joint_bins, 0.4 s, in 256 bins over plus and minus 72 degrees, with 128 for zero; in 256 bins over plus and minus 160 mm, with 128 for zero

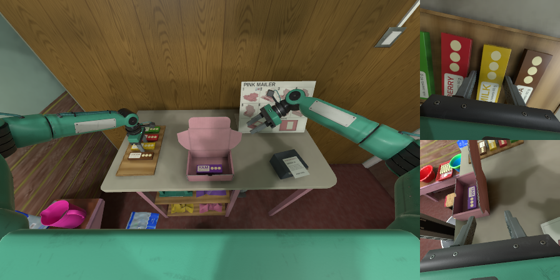R joints 69 52 -76 89 126 -68 -63, 607 -196 1035, -13 76 -63, 99 3 -16, 56. L joints 87 50 -116 85 91 -62 -53, 622 379 872, 0 0 -100, -100 -4 0, 53. Torso joints 721. Base. Head 0 50. Camera 133 0 1507, 64 0 -77, 0 -100 0

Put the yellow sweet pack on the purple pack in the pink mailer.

128 128 128 128 128 128 128 130 128 128 128 128 128 128 128 109 128 128 128 128 128 128
